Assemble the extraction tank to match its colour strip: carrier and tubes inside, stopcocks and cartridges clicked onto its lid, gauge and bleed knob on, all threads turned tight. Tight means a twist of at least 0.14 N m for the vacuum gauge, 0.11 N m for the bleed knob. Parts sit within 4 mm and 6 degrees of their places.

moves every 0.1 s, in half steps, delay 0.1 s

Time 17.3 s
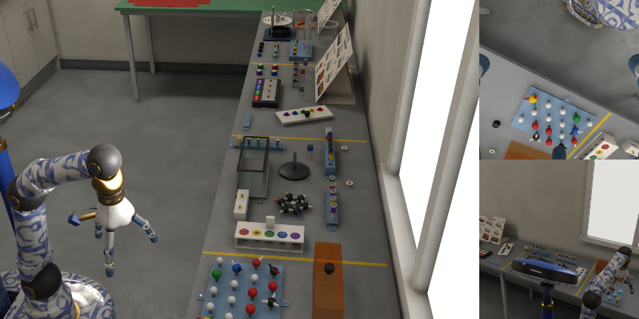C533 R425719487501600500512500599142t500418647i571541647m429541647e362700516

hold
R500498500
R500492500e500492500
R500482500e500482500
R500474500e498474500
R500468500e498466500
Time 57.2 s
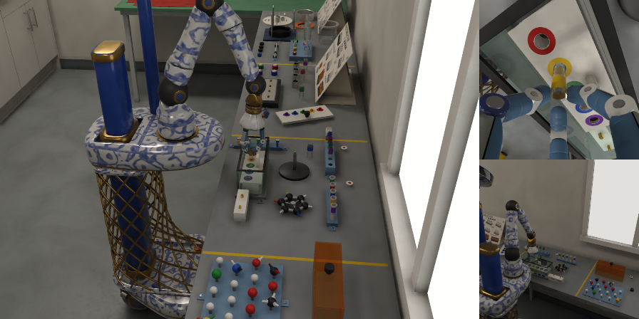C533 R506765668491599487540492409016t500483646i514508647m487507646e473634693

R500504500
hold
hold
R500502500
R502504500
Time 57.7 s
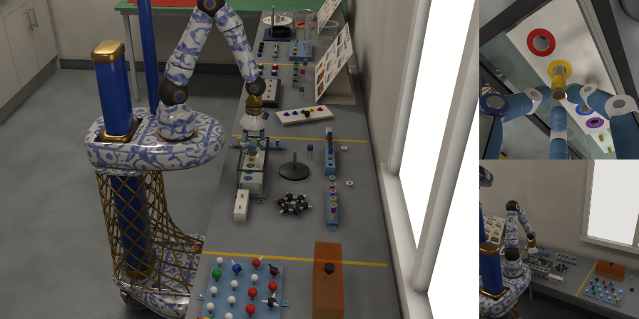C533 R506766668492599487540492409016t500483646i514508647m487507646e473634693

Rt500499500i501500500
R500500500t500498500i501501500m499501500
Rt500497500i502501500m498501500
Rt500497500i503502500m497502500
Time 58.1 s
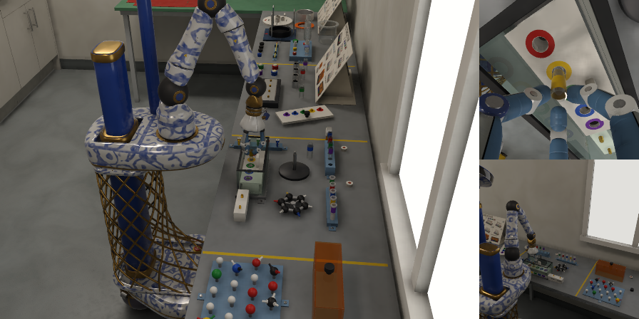C533 R506766668492599487540492409017t500482647i514509647m487507646e474634693

Ri504502500m496503500
hold
R500496500t500498500i503501500m496502501
R500478500t500498500i502501500m495502501
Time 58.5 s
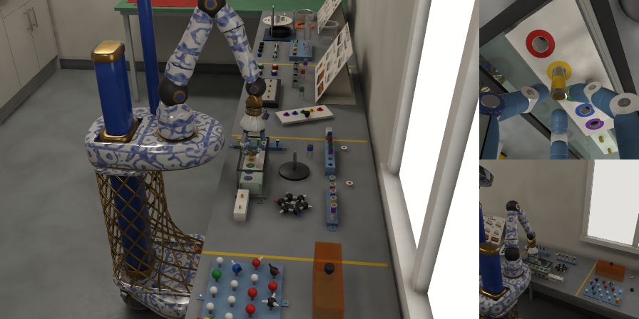C533 R506766668492599487540492409025t500479647i518511647m484510646e474634693

R500454500t500498500
R508428503502494500500m498501500
R519410509502488502500
R540416521502474504500
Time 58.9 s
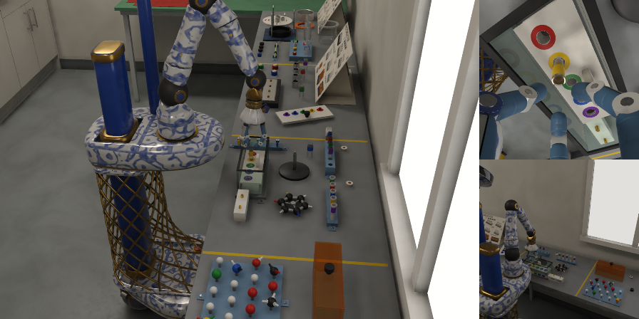C533 R507754669492599488542493410031t500477647i520512647m479512646e461628688

R563432533504458504500
R584454543508440505500
R598472550510426505500
R607492553510418505500
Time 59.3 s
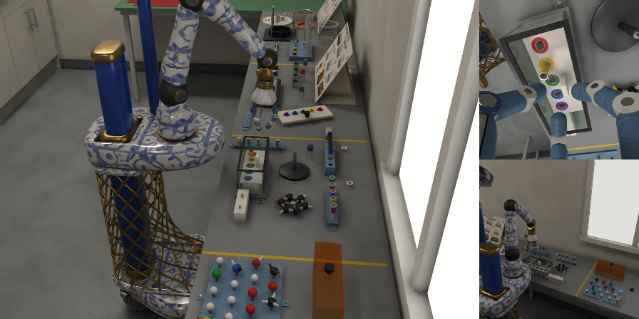C533 R519741675493599489567497426031t500477647i520512647m479512646e461628688

R607506555510416505500
R609516557510414503500
R607522557512414501500
R607526555512416499500
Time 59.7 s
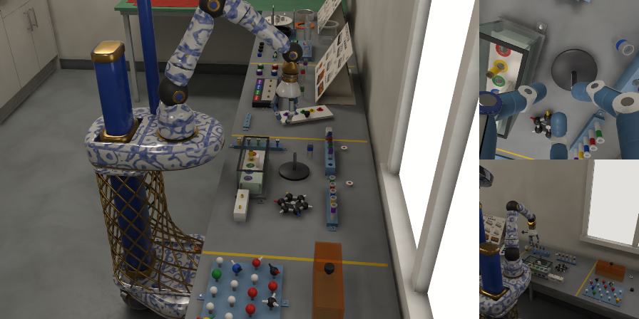C533 R546742689495600493599504488031t500477647i520512647m479512646e482639694

R607528555510416499500
R605532554508414497500
R605536554510416497500e575578506
R601546552508428497500e575590508
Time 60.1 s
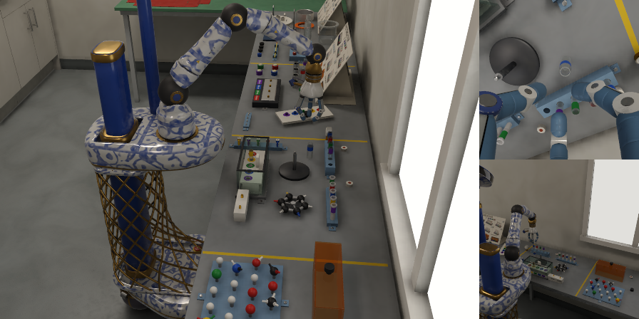C533 R566747699497600496590504544031t500477647i520512647m479512646e495650695

R590560549506442496500
R565572533504462496500
R538576517504482496500
R517564509
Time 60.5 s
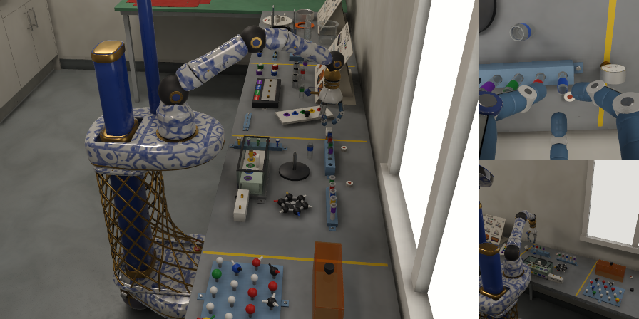C533 R585759709499600499562502578031t500477647i520512647m479512646e510670696

R504548502502498498500
R500526500
R500508500
hold
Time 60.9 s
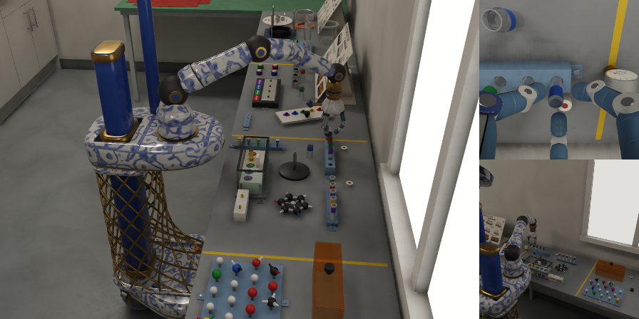C533 R588770710500600500560500580031t500477647i520512647m479512646e513677696

hold
R500500496t500503500i497498500m502499500
R500500494t500505500i496497500m504498500
Rt500505500i496497500
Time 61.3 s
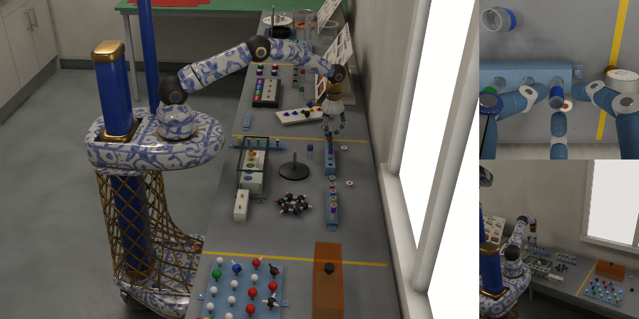C533 R587770709500600500560500580028t500478647i519511647m480511646e513677696

R500500498t500505500i495497500m504498500
Rt500505500i495498500m504498500
Rt500505500i495498500m504498500
Rt500505500i495497500m504498500
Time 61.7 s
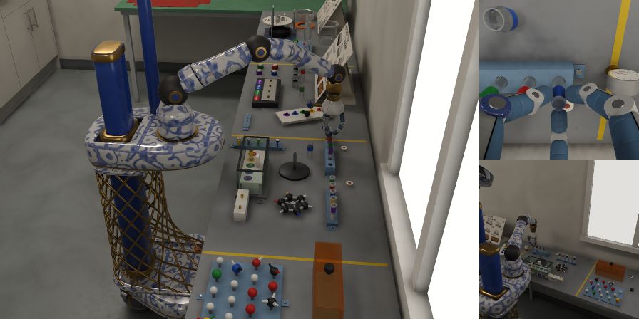C533 R587770709500600500560500580016t500485647i513508647m485509646e513677696

Rt500505500i495497500m504498500
Rt500502498i496497497m503498498
Rt500506496i491494494m508495495
R500500500t500510494i486492491m513492492
R500494500
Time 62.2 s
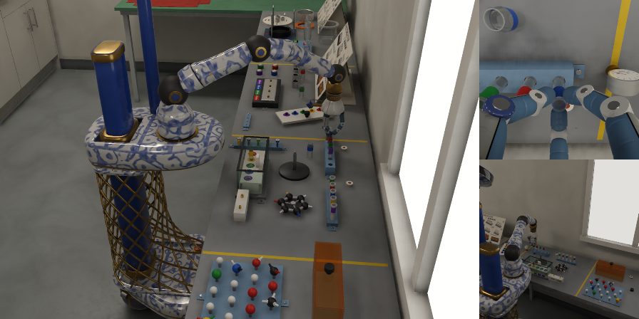C533 R587770709500600500560500580012t500487646i511506647m487507646e513677696

R500474500t500510495
R500450500i487492492m512494493
R496418496
R487396491
